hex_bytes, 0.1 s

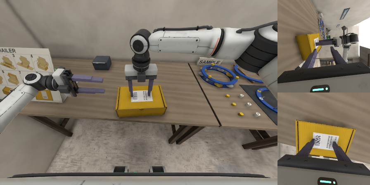R 9 377 320, 0 100 0, 100 0 5, 80. L -176 307 309, 99 15 6, 15 -99 1, 60. Base. Head 0 49. Camera 1252, 0 75 66, 100 0 0

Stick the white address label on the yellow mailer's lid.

8038007188008008005FA800800800800800800879800800800800800
